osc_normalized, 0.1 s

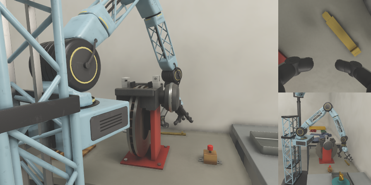R 666 -30 77, 0 0 -100, 92 -40 0, 40, tips 0 -33 158, 30 123 158, 0 30 160, -30 123 158. Base. Camera -250 -440 414, 82 55 -15, 56 -83 -2

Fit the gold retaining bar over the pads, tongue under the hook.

[0.014, -0.020, 0.005, 0.003, -0.002, -0.198, 0.47, 0.000, 0.000, 0.000, 0.000, 0.000, 0.000, 0.000, 0.000, 0.000, 0.000, 0.000, 0.000, 0.000, 0.000, 0.000]
